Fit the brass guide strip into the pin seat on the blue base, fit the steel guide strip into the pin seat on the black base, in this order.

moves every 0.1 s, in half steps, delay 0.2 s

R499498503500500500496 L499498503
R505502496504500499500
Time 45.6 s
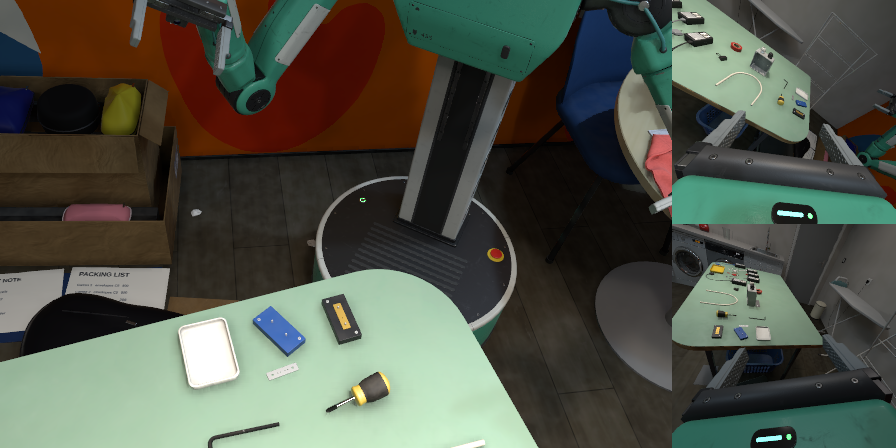C549 R459640442502531405411457484110e473710522 L618645371413538469455462581110e695693442

R516510485510500498489
R531520469516500498500
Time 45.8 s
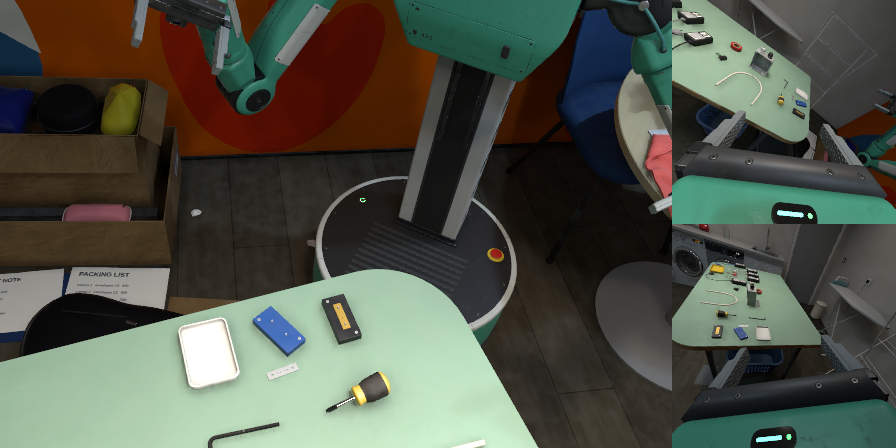C549 R460640441502532405411458484106e473709521 L618645371413538469455462581110e695693442

R546528453520500497487e500488466
R558534439523500498500e489482470
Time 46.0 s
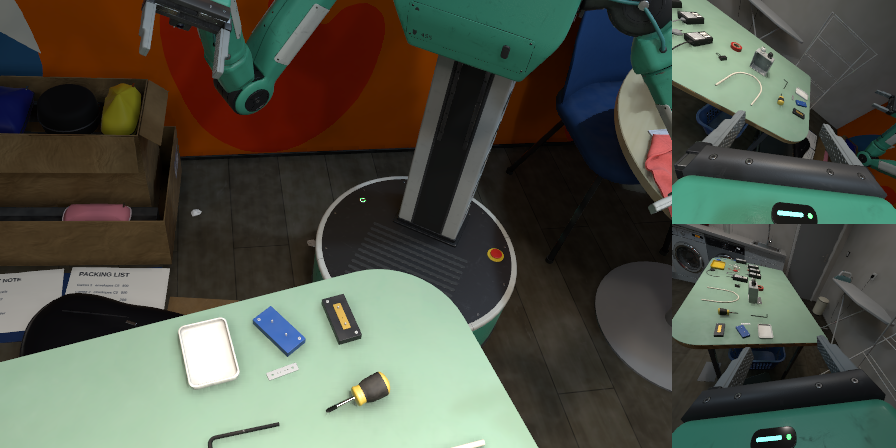C549 R463642438502538407410459481095e472708520 L618645371413538469455462581110e695693442

R564538433525500497487e474472478
R566540432524502495500e472468472 L501498504
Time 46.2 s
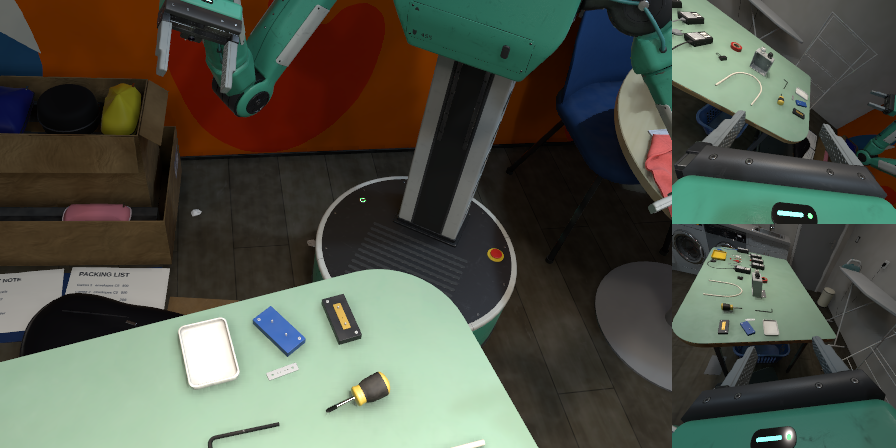C549 R469646431502546411410462478082e471706516 L618645371413538469455462581110e695693442

R568542431524502495488e474464465
R570542431525500497500e472456459
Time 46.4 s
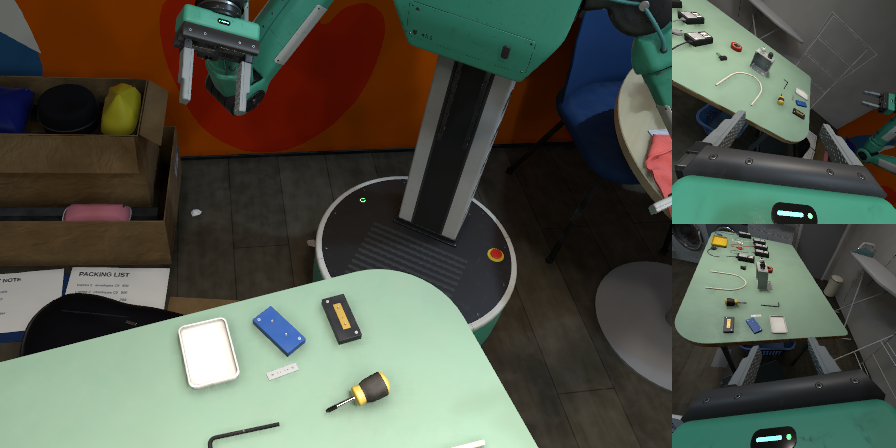C549 R476650423502554416409466476069e468703513 L618645371413538469455462581110e695693442

R567538430524498495487e468446454
R567538430524500495500e479446446
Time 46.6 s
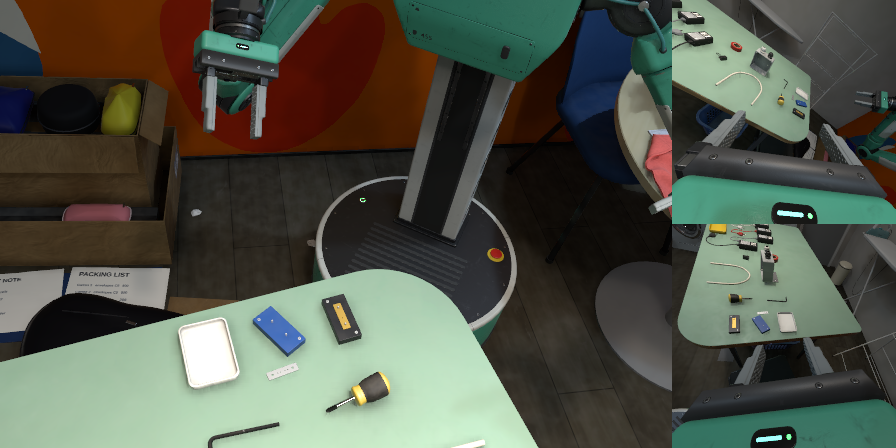C549 R484655415502561421409469473057e465698509 L618645371413538469455462581110e695693442

R566540432524500495487e492448439 L499496503
R569538433524500495500e511456432
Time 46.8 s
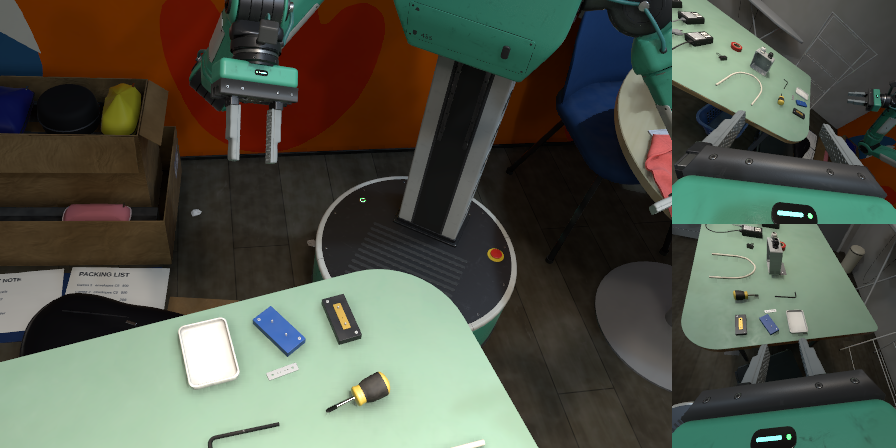C549 R492660407503568427409473470044e462692503 L618645371413538469455462581110e695693442

R568538431524500495500e517454427
R568540431524500495500e530462427
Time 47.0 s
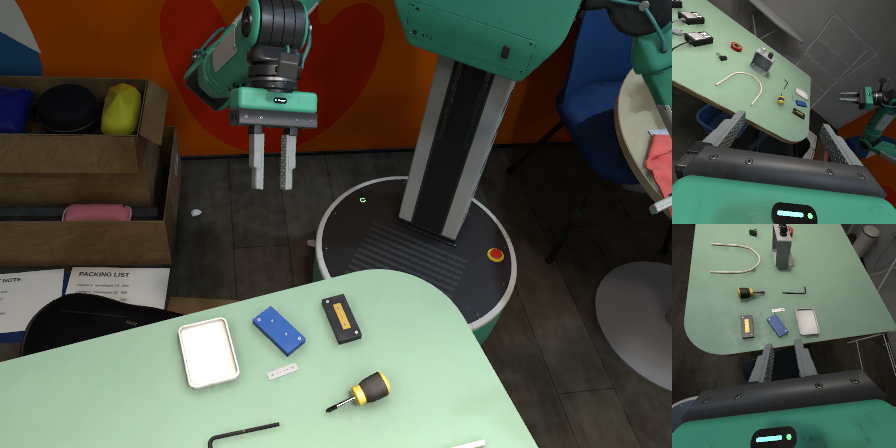C549 R499664400504575434408477468031e463687495 L618645371413538469455462581110e695693442

R567544434524500495500e533460430
R564550437524500495500e536464437
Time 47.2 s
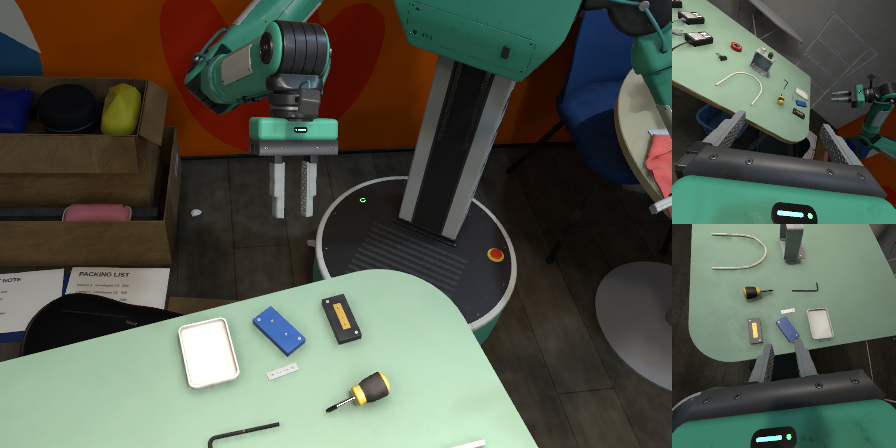C549 R507669392504581441408481466031e466683487 L618645371413538469455462581110e695693442

R556556445523500493497
R546560457523500493500
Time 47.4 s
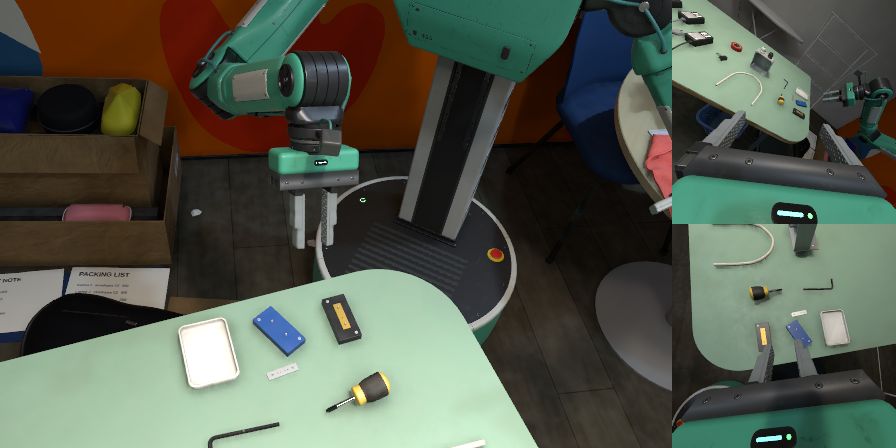C549 R514675385505586449408485465031e470678480 L618645371413538469455462581110e695693442

R537558469522500496500
R526550479522500496500
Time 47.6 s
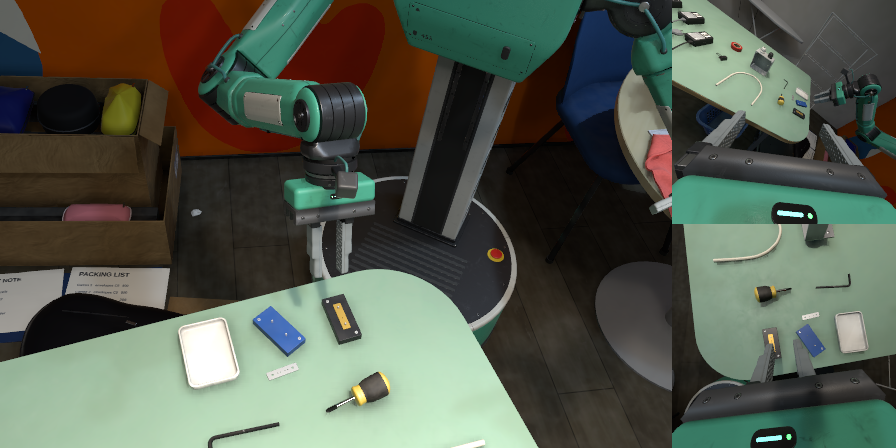C549 R519682379507590457407490464028e476677475 L618645371413538469455462581110e695693442

R519540488522500496500
R513530495518500497500
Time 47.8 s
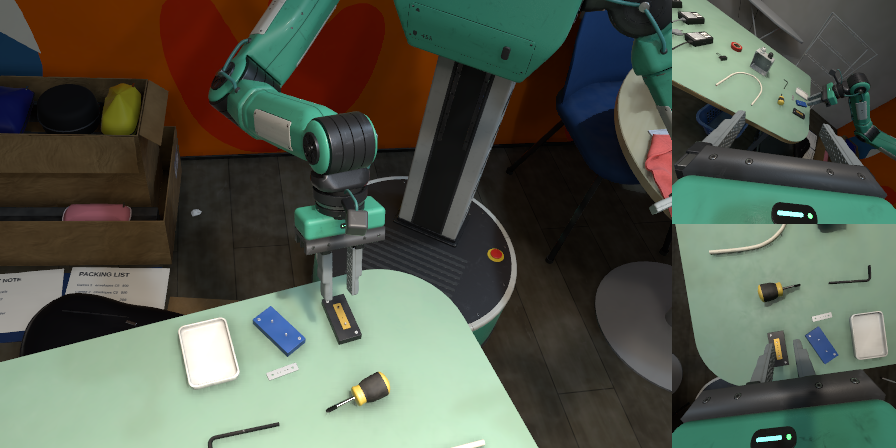C549 R522687377508593465407494463028e480676472 L618645371413538469455462581110e695693442

R508520499512500498496
R504512500507500497500
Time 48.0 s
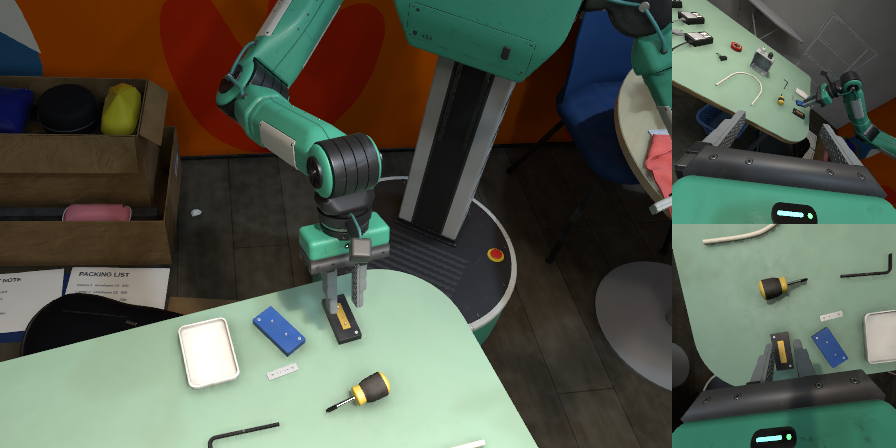C549 R524691376509596473407498463028e483675469 L618645371413538469455462581110e695693442

R502506499
R500502500
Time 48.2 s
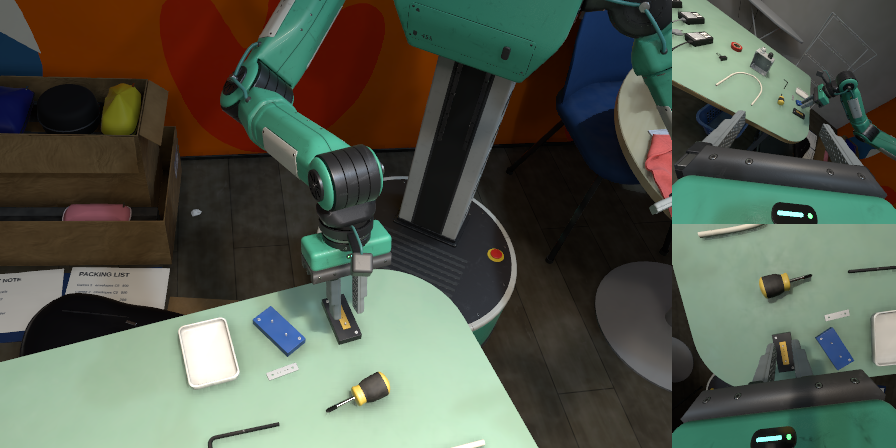C549 R524693375510597476407500463024e484675469 L618645371413538469455462581110e695693442

hold
hold
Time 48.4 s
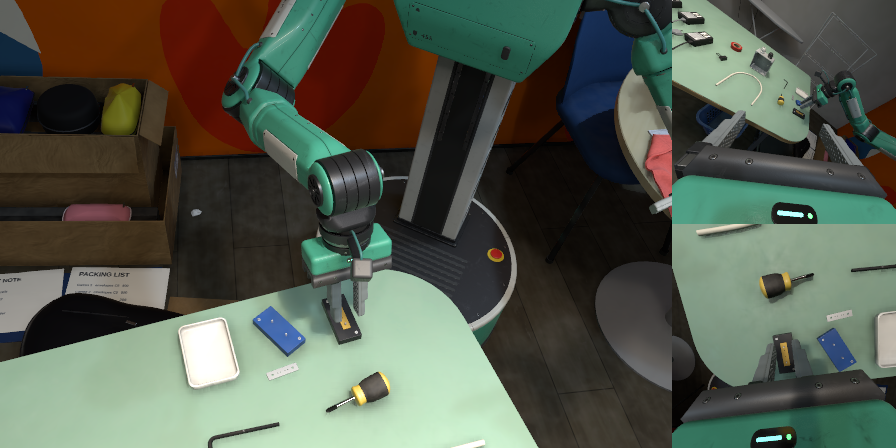C549 R525694375510597476407500463024e484675468 L618645371413538469455462581110e695693442

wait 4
R498496505
hold
hold
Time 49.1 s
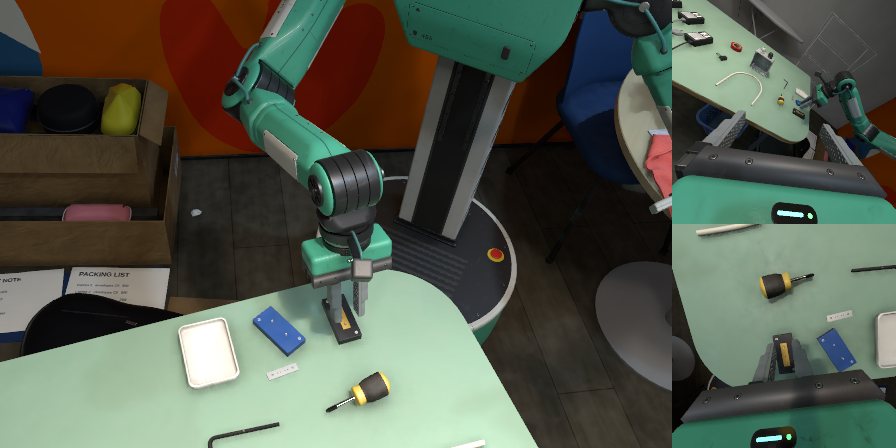C549 R525693375510597476407500463024e484675469 L618645371413538469455462581110e695693442

hold
R500508506
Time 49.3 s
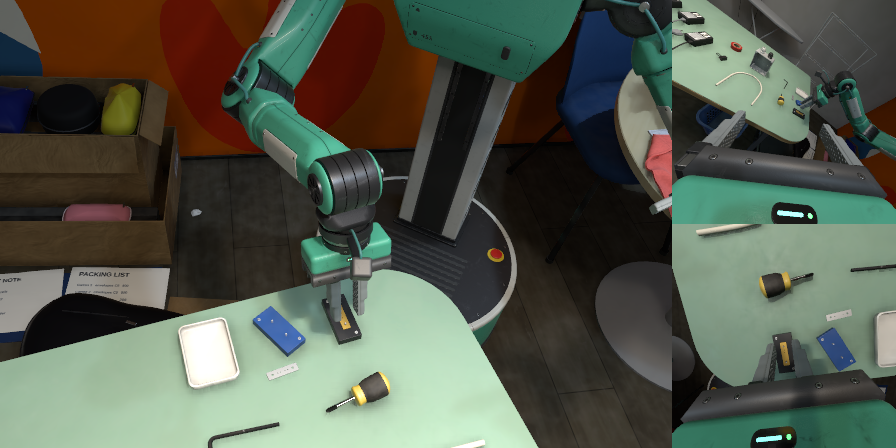C549 R524693375510597476407500463024e484675469 L618645371413538469455462581110e695693442

R501520508
R501530508
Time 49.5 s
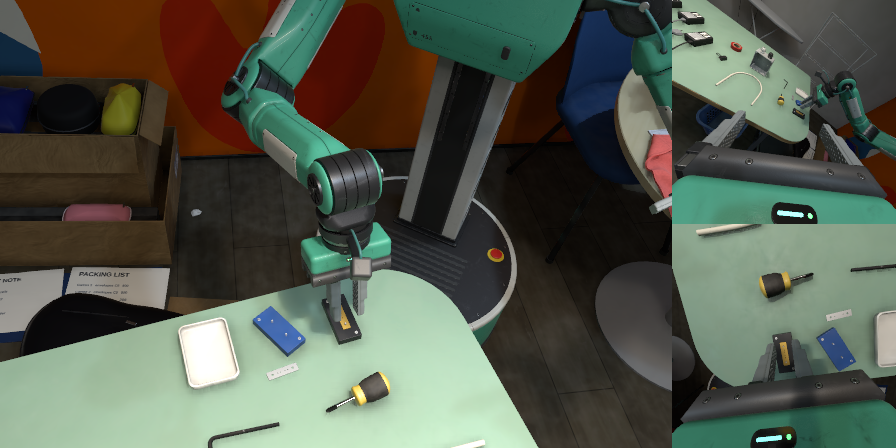C549 R524694376510597476407500463024e484676469 L618645371413538469455462581110e695693442

R503534507
R502532506
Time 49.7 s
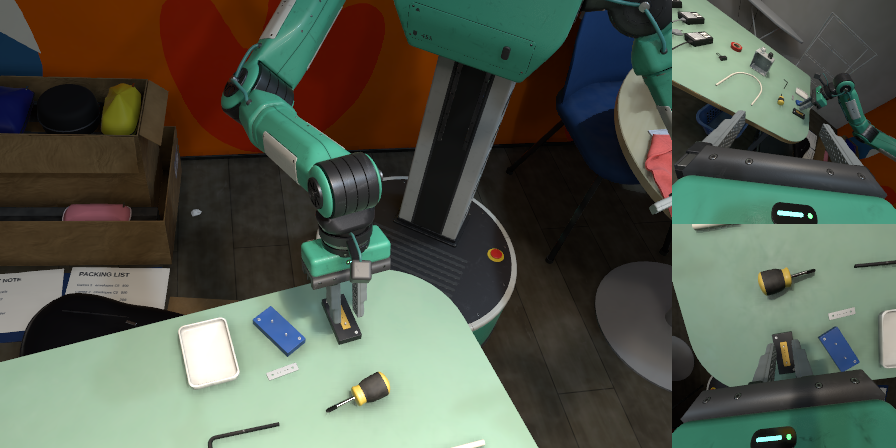C549 R525697376510597476407500463024e484677470 L618645371413538469455462581110e695693442

R500524504e510514505
R499514503
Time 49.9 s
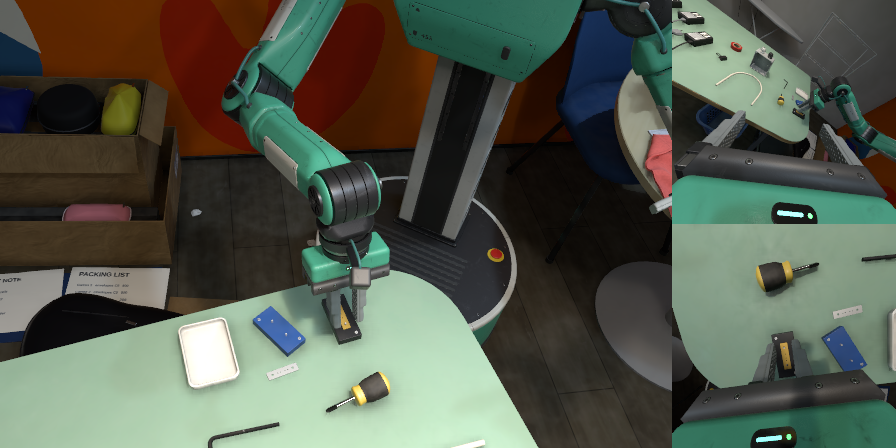C549 R525701377510597476407500463024e484679471 L618645371413538469455462581110e695693442

R499506503
R499502503
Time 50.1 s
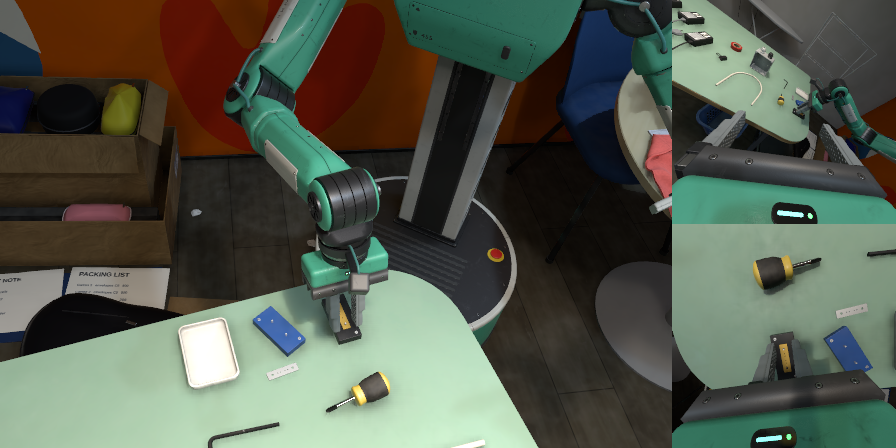C549 R525703377510597476407500463024e485680472 L618645371413538469455462581110e695693442

hold
hold
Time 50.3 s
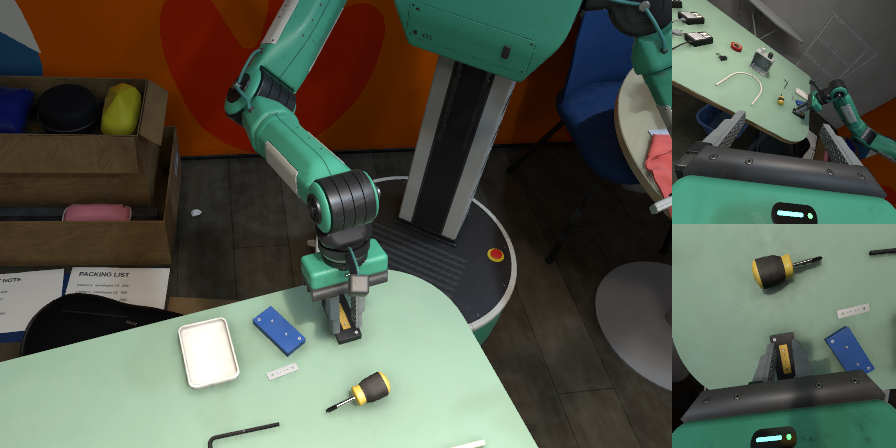C549 R525704377510596476407500463024e485681472 L618645371413538469455462581110e695693442

R499500503500500500476
hold
hold
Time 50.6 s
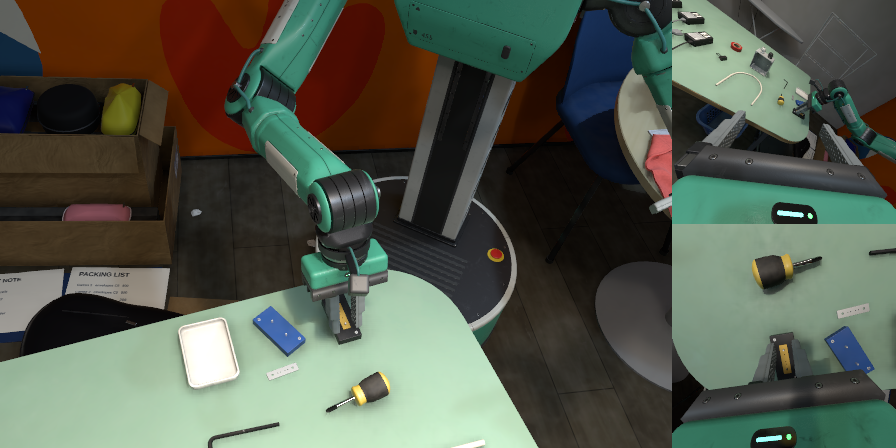C549 R525704377510596476407500463015e484681472 L618645371413538469455462581110e695693442

hold
hold
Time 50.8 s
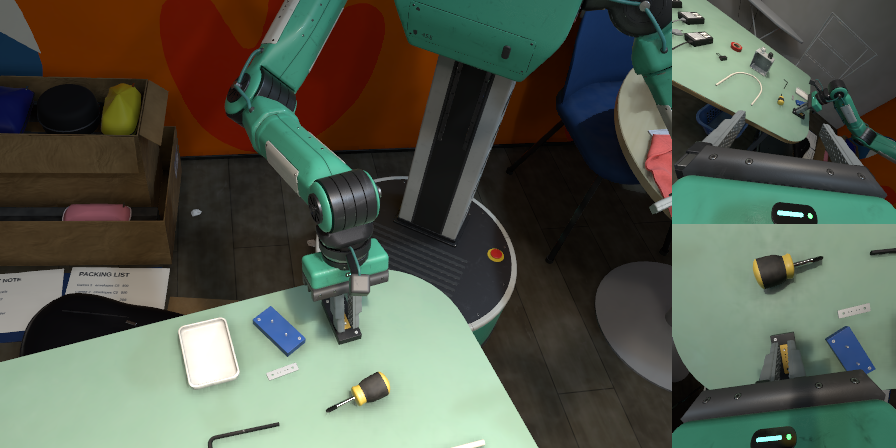C549 R525704377510597476407500463011e485681472 L618645371413538469455462581110e695693442

hold
R499494503
R499488503
R499482503
R499478503
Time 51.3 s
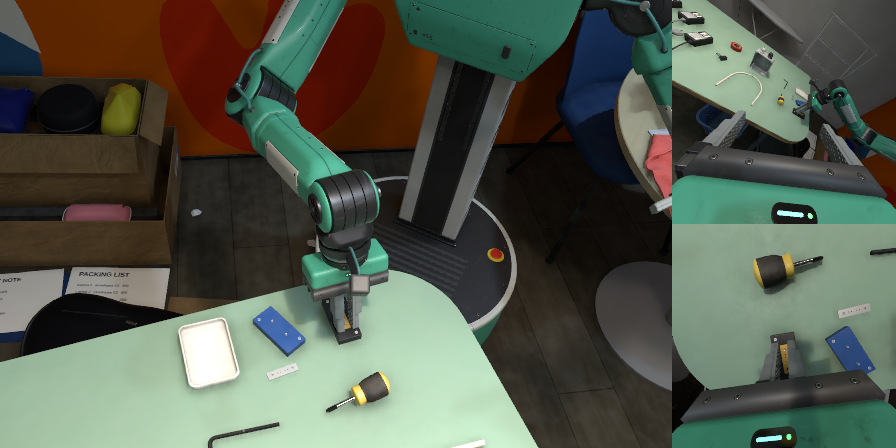C549 R525703377510597476407500463011e484680472 L618645371413538469455462581110e695693442

R492466501500494500500
R480458497500484500500
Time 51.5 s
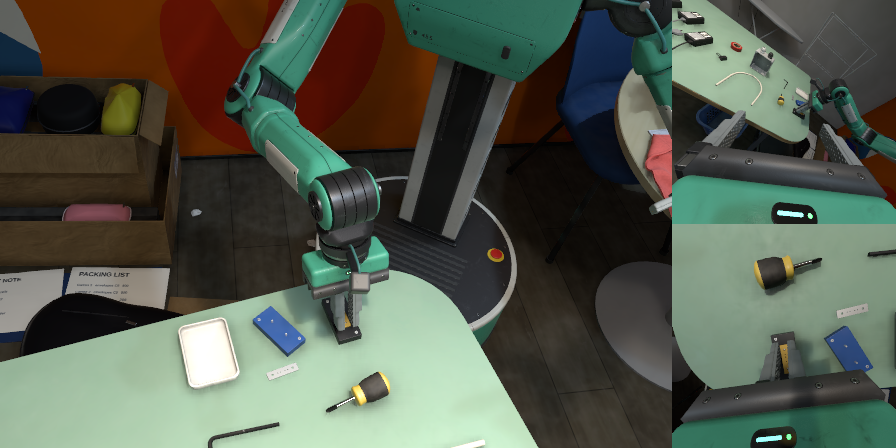C549 R525701377510597476407500463011e484679471 L618645371413538469455462581110e695693442

R449468489500478500500
R423486484500474500500
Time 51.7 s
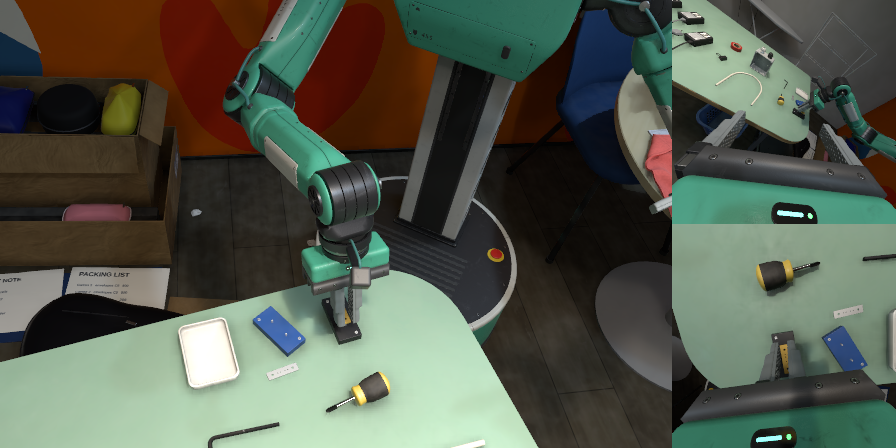C549 R524697377510597476408500460011e483676470 L618645371413538469455462581110e695693442

R421498483497472499500
R435504486497472499500
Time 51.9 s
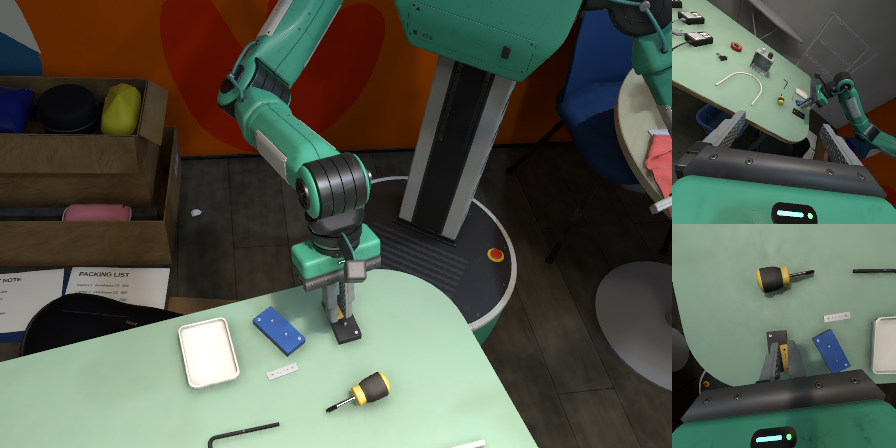C549 R517695375512597478412500452011e479673470 L618645371413538469455462581110e695693442

R454512492498472501500
R473522497498474501500
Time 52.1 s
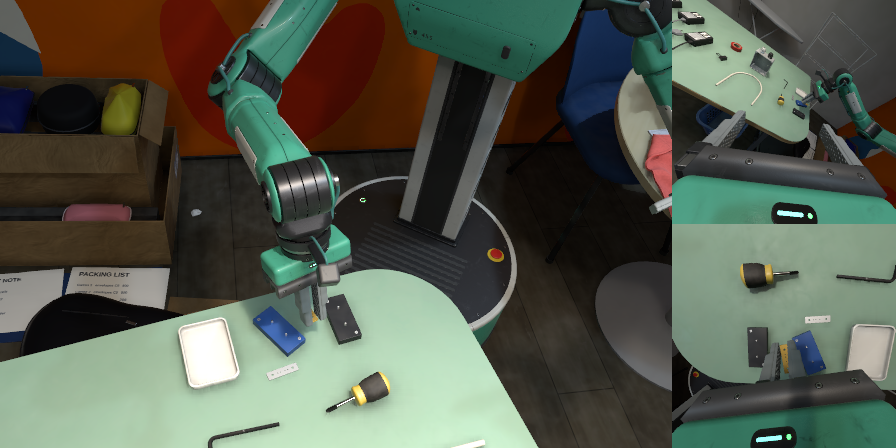C549 R509695373515597479418500442011e476670471 L618645371413538469455462581110e695693442

R487524501498480501500
R494518502500486500500e509506496
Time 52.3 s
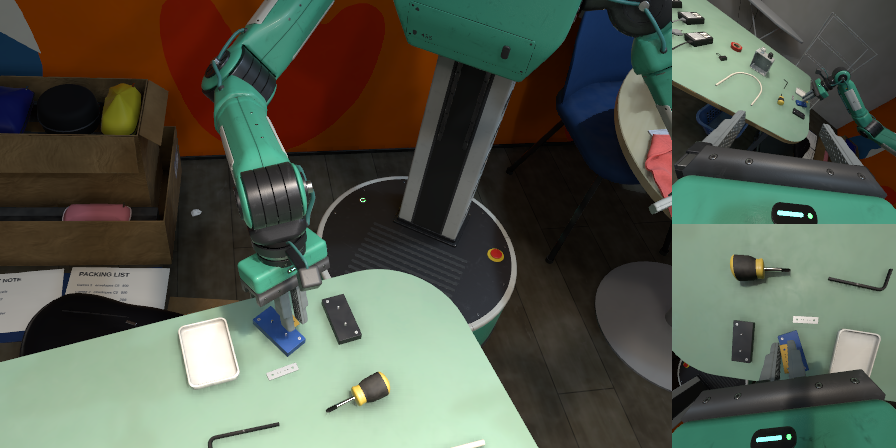C549 R505697372517597481425500434011e475670471 L618645371413538469455462581110e695693442

R499510503
R500506504
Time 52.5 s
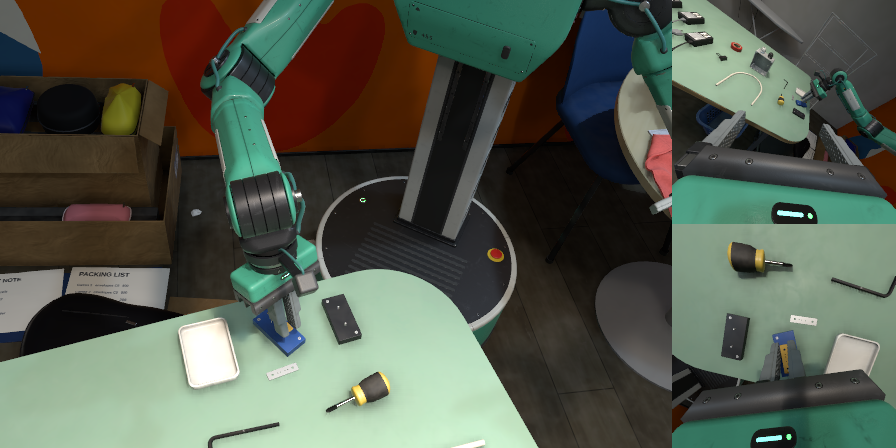C549 R504700371519597481430500429011e476670471 L618645371413538469455462581110e695693442

hold
hold
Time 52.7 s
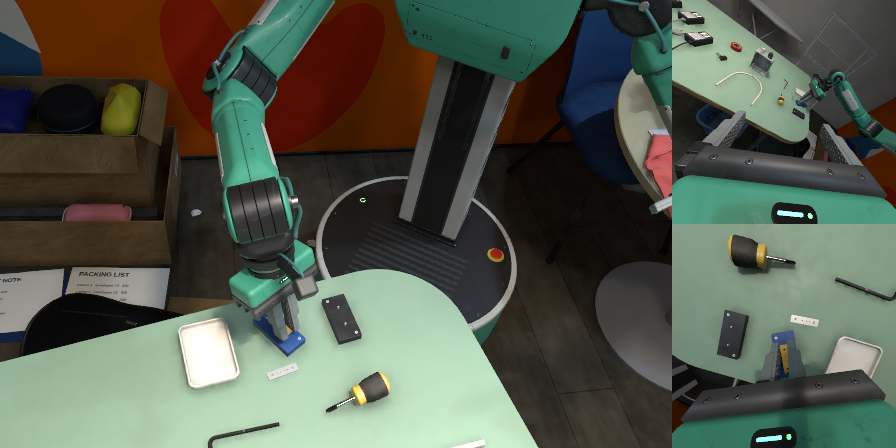C549 R504701371519597482431500427011e476671471 L618645371413538469455462581110e695693442

hold
hold
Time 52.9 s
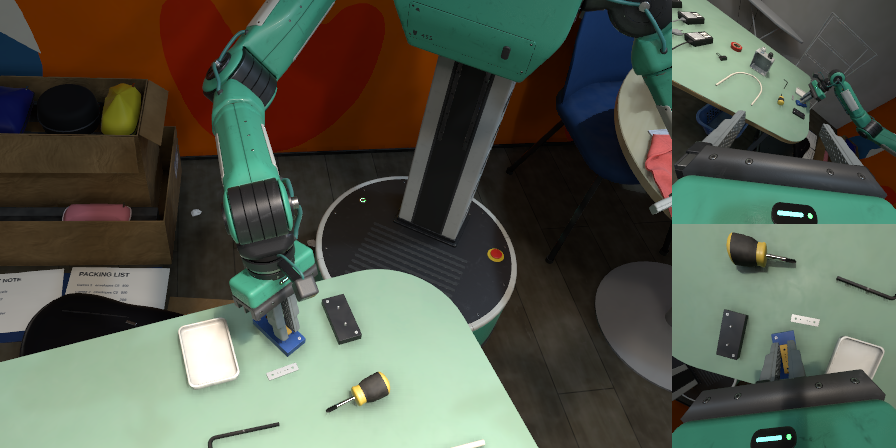C549 R504701372519597482431500428011e476671471 L618645371413538469455462581110e695693442

hold
R500500500500498500500
R502502499
R502502499
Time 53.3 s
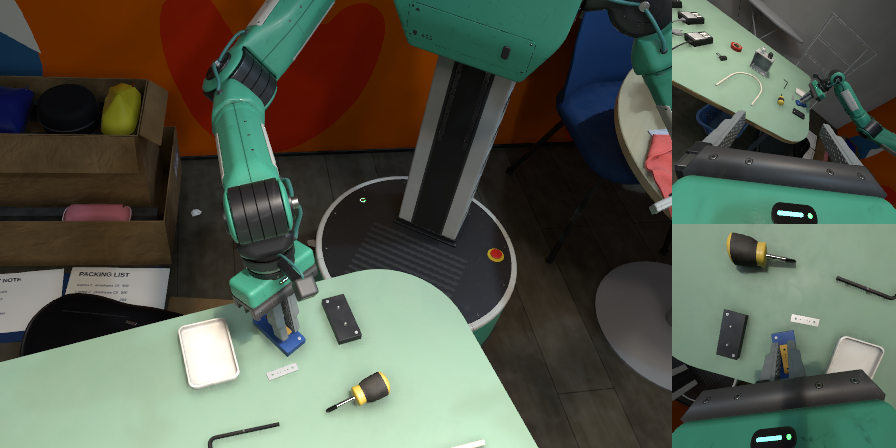C549 R504702371519597482432500427011e476671471 L618645371413538469455462581110e695693442

R499502503
R499502503
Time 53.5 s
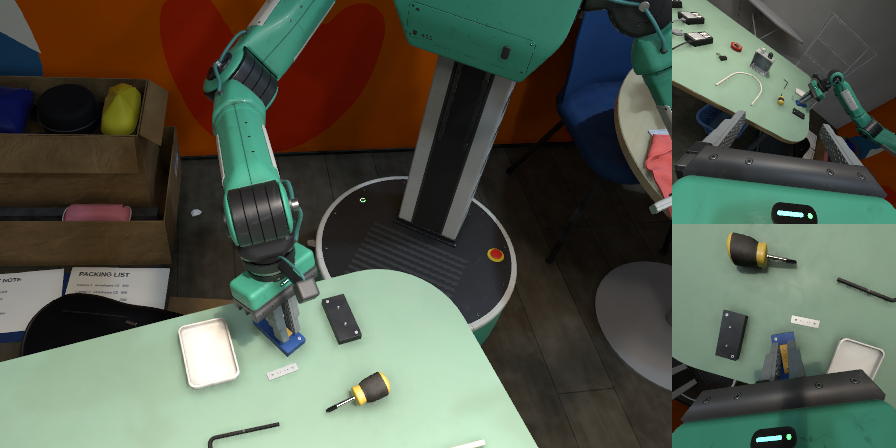C549 R504702371519597483432500427011e477671471 L618645371413538469455462581110e695693442

R499504503
hold
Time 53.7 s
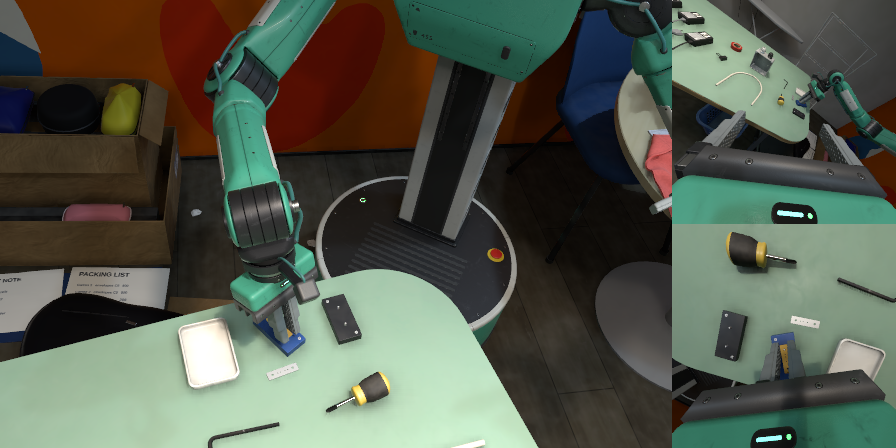C549 R504702371519597483432500427011e477671471 L618645371413538469455462581110e695693442

hold
R500500504
hold
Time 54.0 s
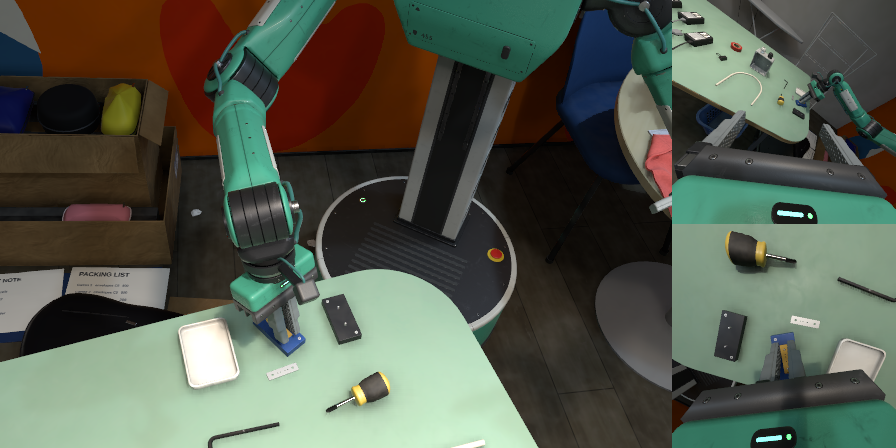C549 R504702371519597482432500427011e477671471 L618645371413538469455462581110e695693442

hold
hold
R497496503
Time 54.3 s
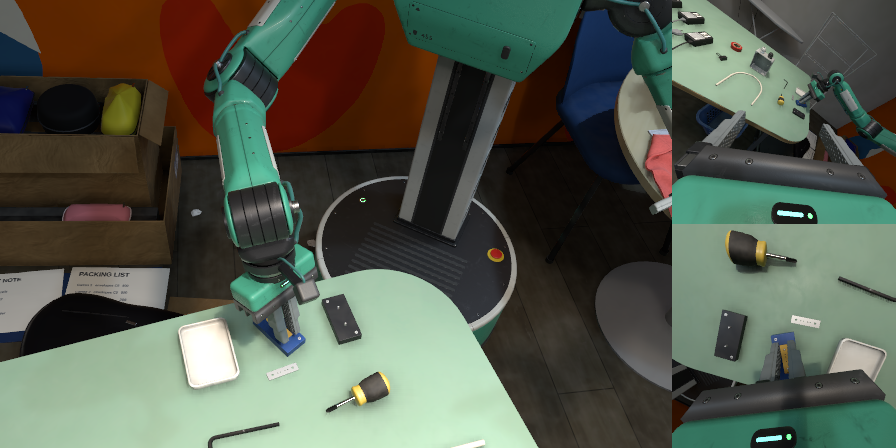C549 R504703371519597483432500427011e477671471 L618645371413538469455462581110e695693442

hold
R499498503
R499500503
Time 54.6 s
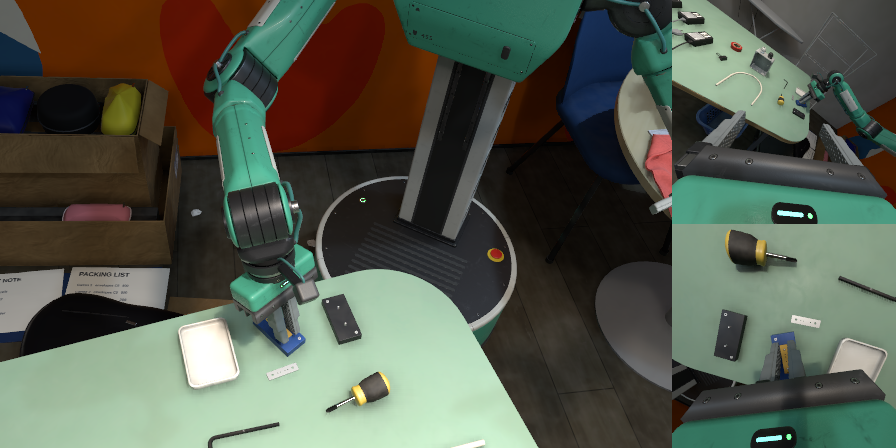C549 R504703371519597482432500427011e476671471 L618645371413538469455462581110e695693442

hold
R499500503
hold
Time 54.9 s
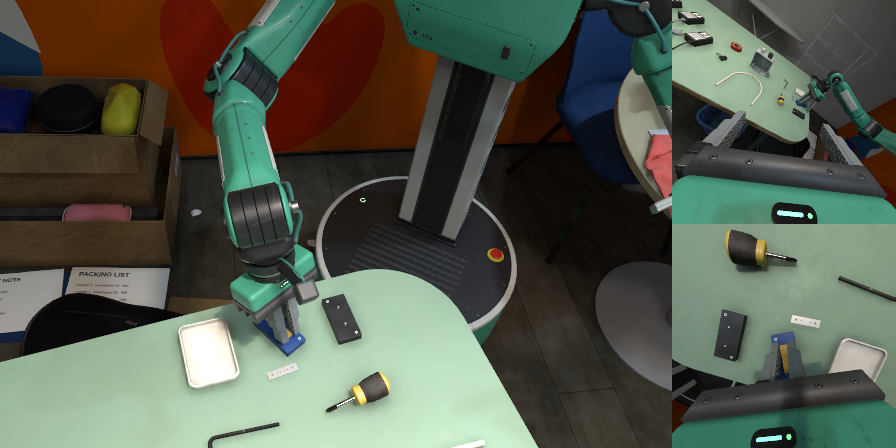C549 R504703371519597483432500427011e477671471 L618645371413538469455462581110e695693442

hold
R499500503
R499502503
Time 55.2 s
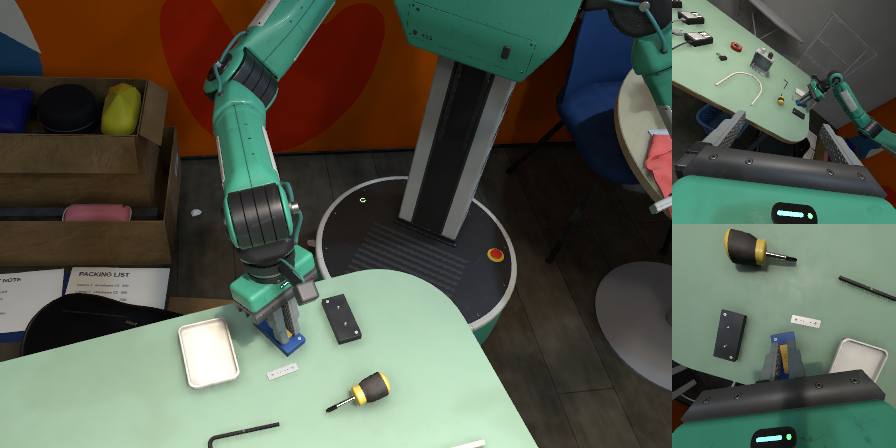C549 R504703371519597483432500427011e477671471 L618645371413538469455462581110e695693442

hold
hold
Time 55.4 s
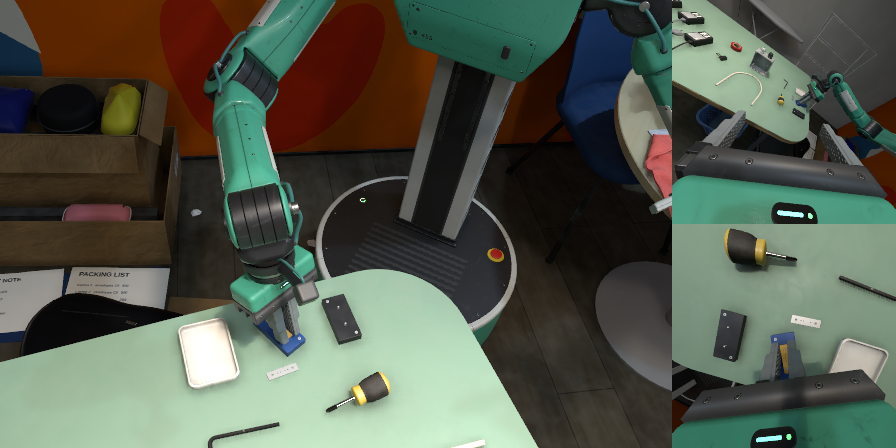C549 R504704371519597483432500427011e477672471 L618645371413538469455462581110e695693442

hold
R499498503498498501513
hold
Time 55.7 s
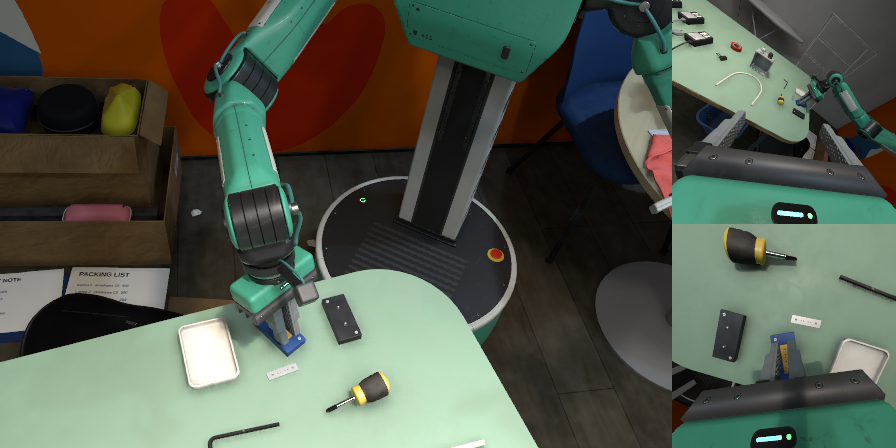C549 R504704371519597483432500427011e477672471 L618645371413538469455462581110e695693442

R501498502500500500500
hold
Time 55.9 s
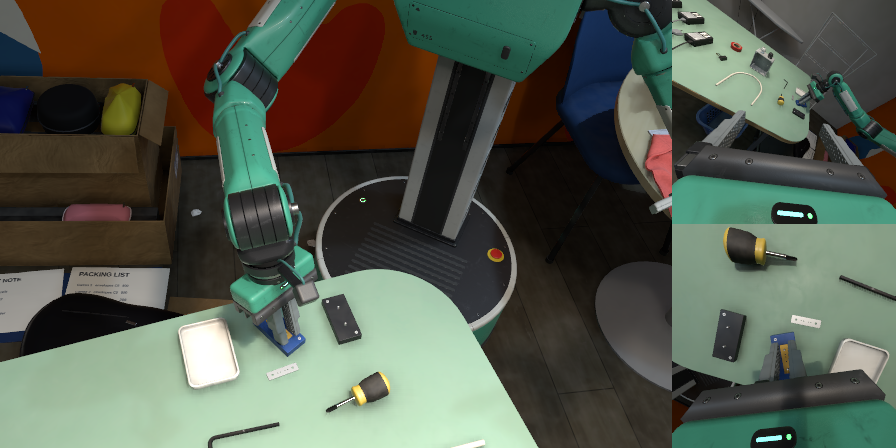C549 R504704371519597482432500426024e476672471 L618645371413538469455462581110e695693442

hold
hold
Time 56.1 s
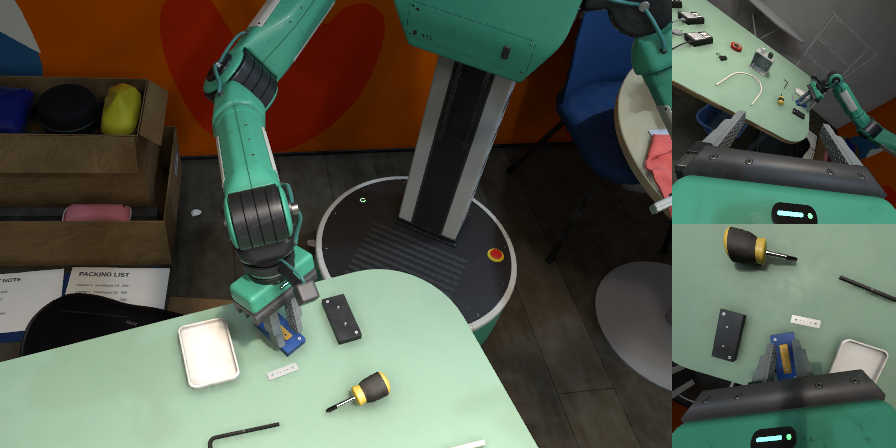C549 R504704371519597482432500427024e477672471 L618645371413538469455462581110e695693442

R499488503
R499476503500502500500
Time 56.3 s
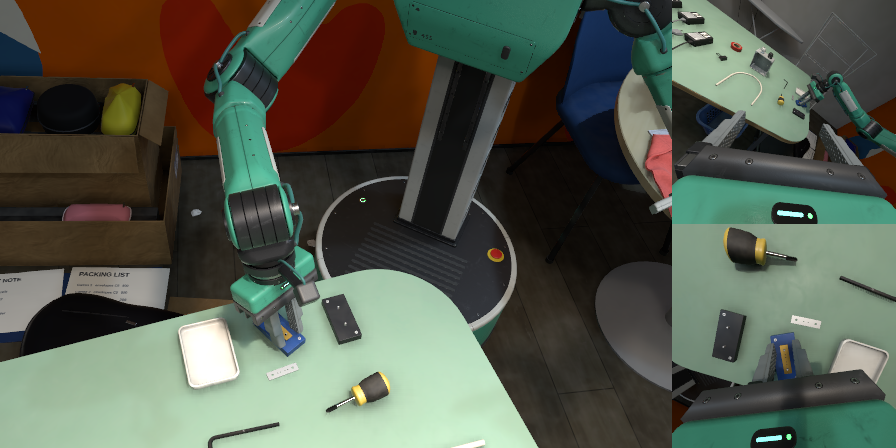C549 R504704371519597482432500427024e477672471 L618645371413538469455462581110e695693442

R498468501500510500500
R499468496500518500500
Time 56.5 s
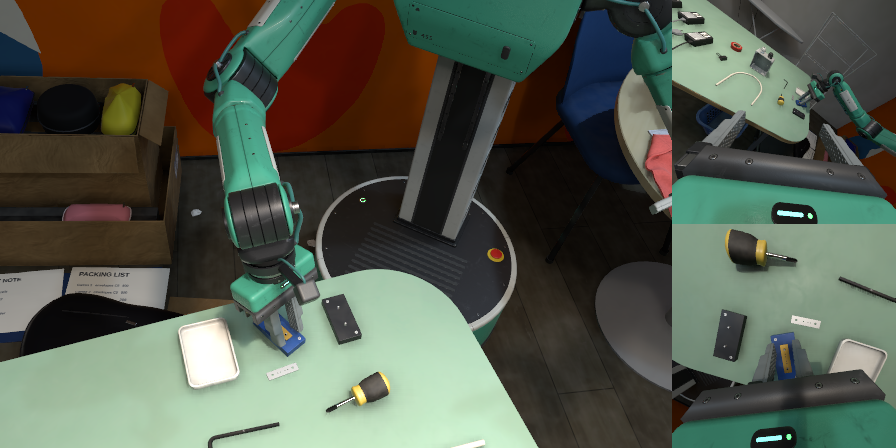C549 R504701371519597482432500427024e476671471 L618645371413538469455462581110e695693442

R495474487500526500500
R492480479500532500500
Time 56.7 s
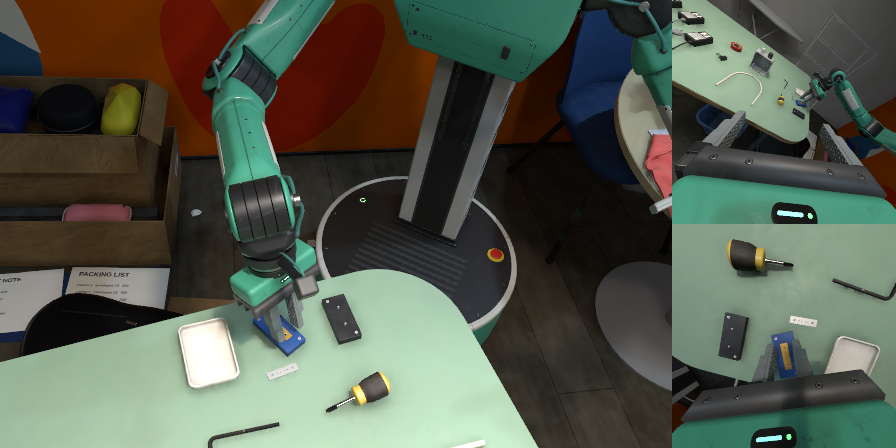C549 R504698370518597481427500432024e476669470 L618645371413538469455462581110e695693442

R493486475500536500500
R493492475500538500500
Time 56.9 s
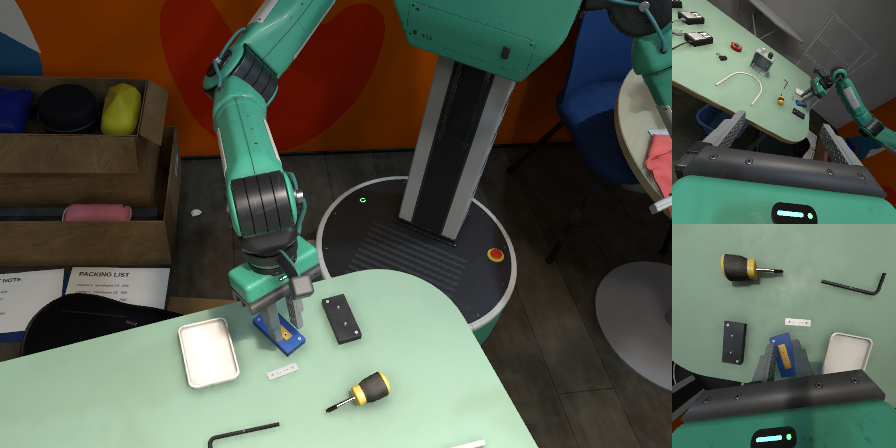C549 R503696368515597479419500441024e477668468 L618645371413538469455462581110e695693442

R493496481500536500500
R494498489500536500500e518502491
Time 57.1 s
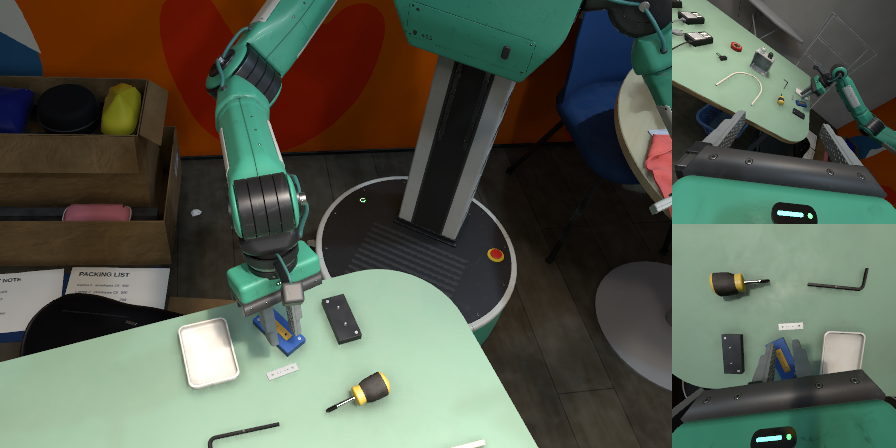C549 R503695365512597477411500454024e479666467 L618645371413538469455462581110e695693442

R494498496500536500500
R496498500500536500500
